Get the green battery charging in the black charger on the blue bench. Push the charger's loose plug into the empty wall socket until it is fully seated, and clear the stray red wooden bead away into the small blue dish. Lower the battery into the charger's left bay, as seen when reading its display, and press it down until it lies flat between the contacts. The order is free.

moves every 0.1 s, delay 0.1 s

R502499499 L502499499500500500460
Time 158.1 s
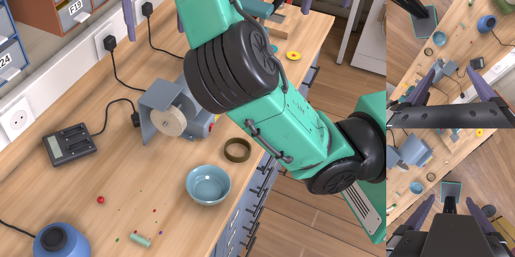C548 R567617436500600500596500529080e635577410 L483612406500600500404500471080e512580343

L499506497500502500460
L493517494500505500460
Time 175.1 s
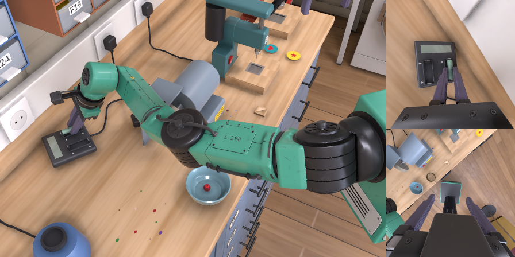C548 R567617436500600500596500529080e635577410 L418708435452587512455464582013e499649375

hold
hold
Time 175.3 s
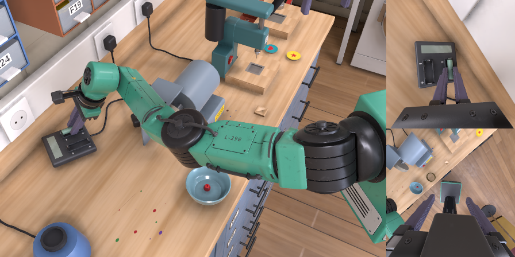C548 R567617436500600500596500529080e635577410 L418709435451587511456465582013e499649375

hold
L501498499500500500510
L501498499500500500509
hold
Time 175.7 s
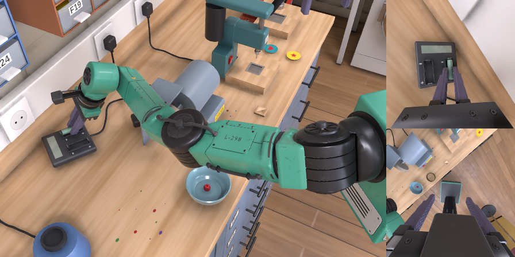C548 R567617436500600500596500529080e635577410 L418709435451587511456465582013e499649375

hold
L502498499500500501500
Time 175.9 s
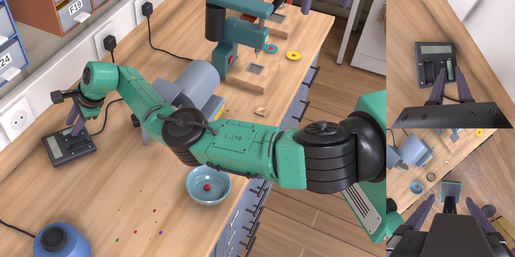C548 R567617436500600500596500529080e635577410 L417708435451587511456465582022e499649376

L501496497499499502500
L501492495499497503500
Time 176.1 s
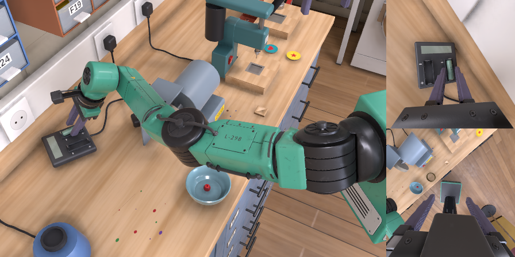C548 R567617435500600500596500529080e635577410 L417708435451587511456465582022e499649375

L501490494498497503500
L500491493498497503500
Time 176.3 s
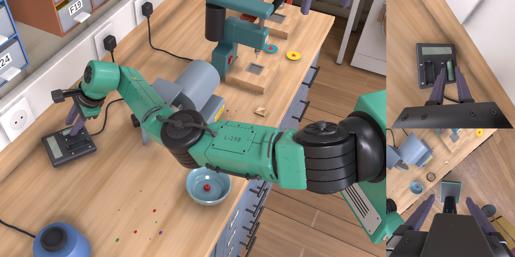C548 R567617436500600500596500529080e635577410 L417707434449586509455465582022e499649374

L501494496499498502500
hold
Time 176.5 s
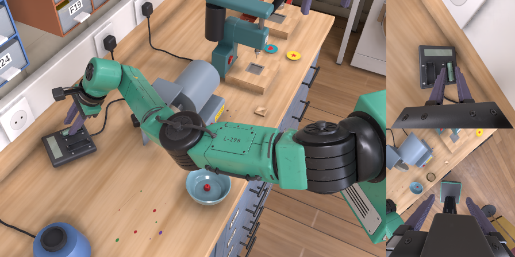C548 R567617436500600500596500529080e635577410 L417705433447585506454465581022e498649373

L502498499
hold
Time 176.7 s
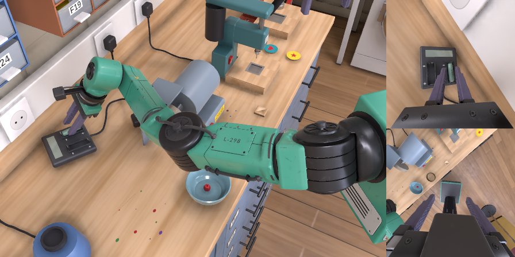C548 R567617436500600500596500529080e635577410 L417705433446584506453465581022e498649373

L502498499500500501479
hold
hold
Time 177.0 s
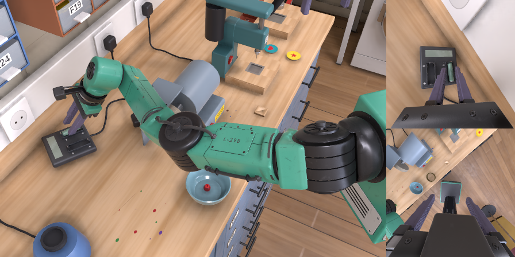C548 R567617436500600500596500529080e635577410 L417705433446584505454465581016e498649373

hold
L502499499
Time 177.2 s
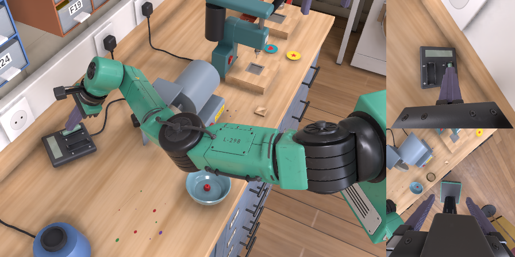C548 R567617436500600500596500529080e635577410 L417705433446584505454465581000e498649373

L501501499
L501503499
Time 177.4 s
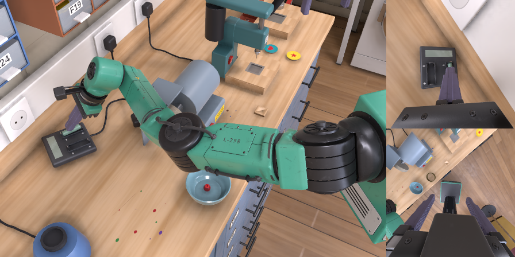C548 R567617436500600500596500529080e635577410 L417705433446584505454465581000e498649373

L501504499
L501504499
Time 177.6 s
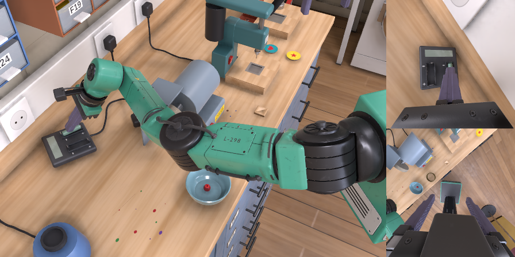C548 R567617436500600500596500529080e635577410 L416706433446584505454465581000e498649373

L501504500
L501503500
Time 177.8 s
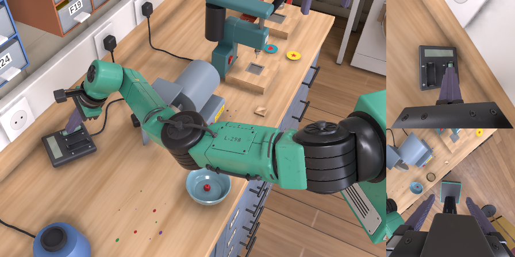C548 R567617436500600500596500529080e635577410 L416707433446584505454465581000e499650374

L502502499
hold
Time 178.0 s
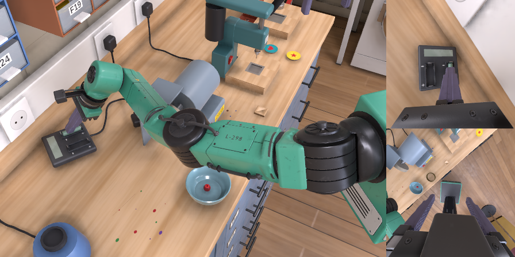C548 R568617435500600500596500529080e635577410 L416708433446584506454465581000e500650376

hold
hold
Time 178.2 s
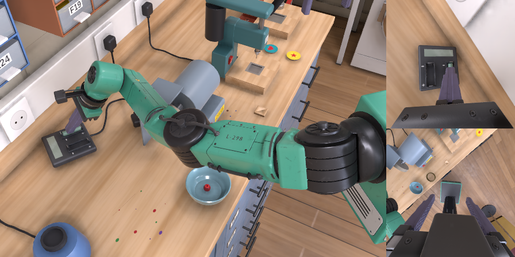C548 R568617435500600500596500529080e635577410 L416708433445584506454464581000e500650376

L507493498500498497540
L514485496500494495540
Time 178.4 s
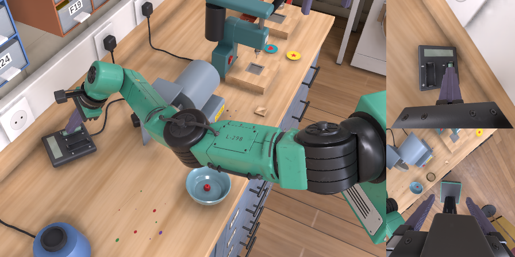C548 R567617435500600500596500529080e635577410 L417708433446584505453465581000e500650376

L523486493499485491540
L531493490499478486540
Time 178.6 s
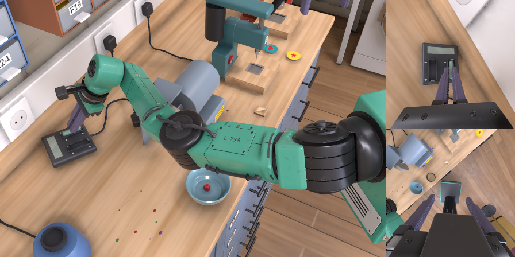C548 R567618436500600500596500529080e635577410 L419705432450586502447467578022e499649374

L536497491500475483514
L538499493502474482500
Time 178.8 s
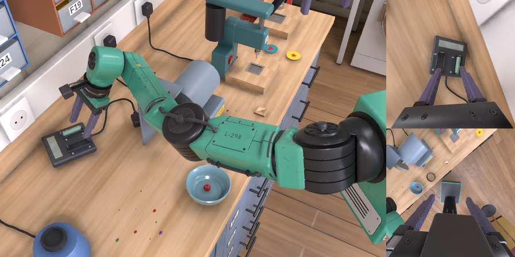C548 R567617435500600500596500529080e635577410 L426704430460592494430474567052e500647378

L538499495503474483500
L538497496504474483500
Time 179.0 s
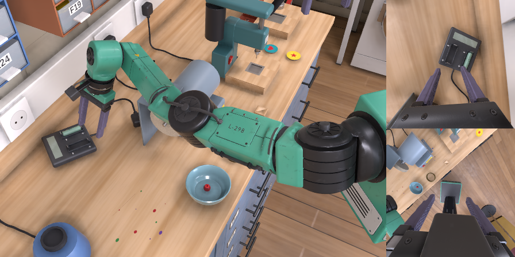C548 R567617436500600500596500529080e635577410 L434704430474596489416483552052e502645383

L538496501506474484500e499497498
L538497506508474485500e494506491
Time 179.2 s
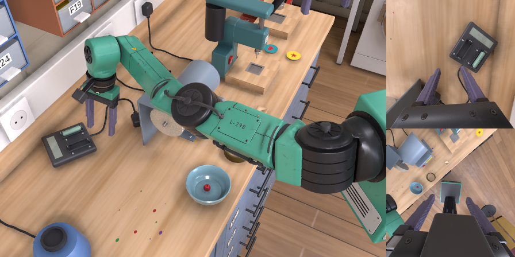C548 R567617436500600500596500529080e635577410 L441704430488599490406493534052e504642386

L535497511509474485500e497506493
L532497516510474486500e498507494
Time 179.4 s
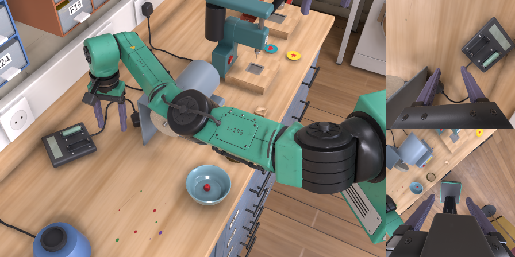C548 R567617435500600500596500529080e635577410 L448704432500600495401501515052e502644383

L527497519511477489500e497511492
L521498518510480491500e499511491
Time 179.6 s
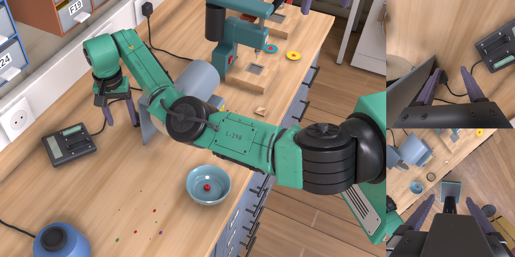C548 R567617435500600500596500529080e635577410 L454703436510599504401510497052e502645382

L515498513507486494500
L511498508504493497500
